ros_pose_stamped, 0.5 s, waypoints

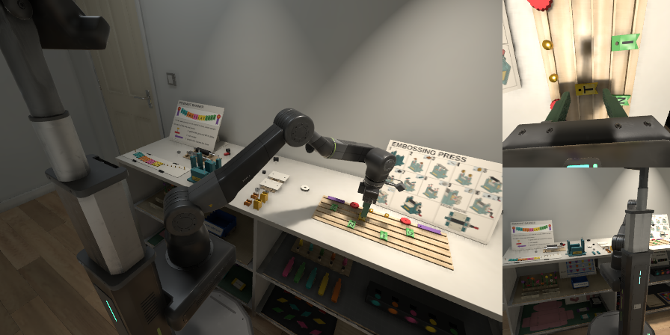R 557 -497 56, 0 0 -100, -100 -5 0, 57. Base. Camera -310 -474 654, 75 45 -49, 52 -85 1
pose: {position: {x: 0.5574, y: -0.4967, z: 0.0561}, orientation: {x: -0.726, y: 0.688, z: 0.000, w: 0.002}}
gripper: {position: 0.0570}
base: {forward: 0.0000, left: 0.0000, turn_left: 0.000}

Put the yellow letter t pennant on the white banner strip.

pose: {position: {x: 0.5561, y: -0.4953, z: 0.0269}, orientation: {x: -0.723, y: 0.691, z: 0.002, w: -0.003}}
base: {forward: 0.0000, left: -0.0002, turn_left: 0.000}
